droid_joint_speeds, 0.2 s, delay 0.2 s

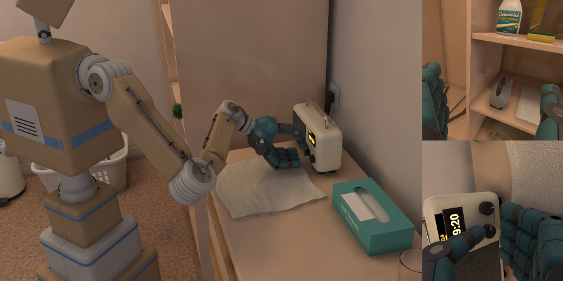R joints -9 49 121 -5 -84 -107, 442 -599 871, 47 -68 -56, -32 46 -83, 23, tips 0 -26 180, 43 23 183, 14 23 183, -14 23 183, -43 23 183. L joints -7 21 82 130 -31 -17, 552 295 750, 91 -41 -7, -40 -91 12, 156, tips 0 97 180, 43 -93 183, 14 -93 183, -14 -93 183, -43 -93 183. Torso joints 475. Camera -772 -1176 1665, 70 53 -48, 57 -82 -8

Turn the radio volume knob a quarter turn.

[0.00, -0.01, 0.01, -0.01, -0.01, -0.01, 0.85, 0.000, 0.000, 0.000, 0.000, 0.000, 0.000, 0.000, 0.000, 0.000, 0.000, 0.000, 0.000, 0.000, 0.000, 0.000, 0.00, 0.00, 0.00, 0.00, 0.00, 0.00, 0.00, 0.000, 0.000, 0.000, 0.000, 0.000, 0.000, 0.000, 0.000, 0.000, 0.000, 0.000, 0.000, 0.000, 0.000, 0.000, 0.000]
